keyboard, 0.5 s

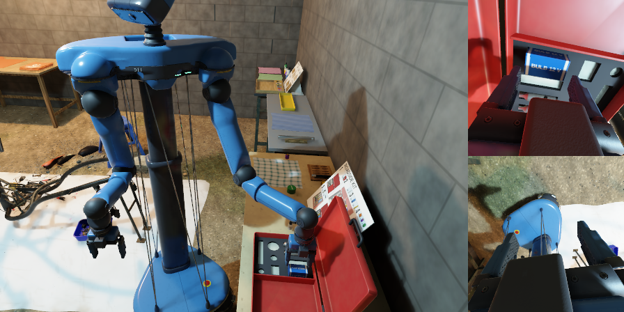R -451 885 745, 0 100 0, -100 0 -2, 94. L 269 907 739, 1 100 0, -100 1 8, 76. Base. Camera 980, 1 51 86, 100 -2 0

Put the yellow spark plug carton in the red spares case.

L> r13 w106 q6 x20
